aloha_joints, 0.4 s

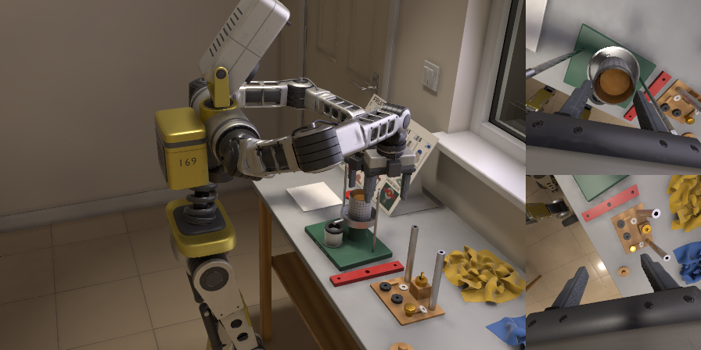R joints -20 119 27 113 -63 83 -46, 370 -335 322, 0 0 -100, 98 -18 0, 80. L joints 86 -2 -89 73 -94 90 94, 441 -82 191, 0 0 -100, 33 -94 0, 65. Torso joints 467. Base. Camera -305 -1435 1074, 27 83 -48, 95 -31 -1
[1.505, -0.040, -1.552, 1.268, -1.642, 1.574, 1.645, 0.59, -0.355, 2.082, 0.467, 1.974, -1.107, 1.442, -0.805, 0.73, 0.467, 0.000, 0.000, 0.000]

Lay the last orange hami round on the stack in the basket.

[1.517, -0.040, -1.543, 1.269, -1.634, 1.586, 1.646, 0.59, -0.355, 2.082, 0.467, 1.974, -1.107, 1.442, -0.805, 0.73, 0.467, 0.000, 0.000, 0.000]
